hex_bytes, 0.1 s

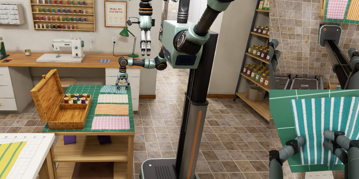R -79 705 1657, 0 100 1, -100 0 -2, 36, tips 0 -28 146, 12 25 146, -12 25 147. L 50 211 969, 0 100 0, -8 0 100, 126, tips 0 75 145, 12 -74 147, -12 -74 147. Base. Camera 1582, 1 40 92, 100 -3 0

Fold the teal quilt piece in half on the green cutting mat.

800800800800800800C158007E37FC8007F48018007F4801800800800800800800000800800800800800800800800800800800800
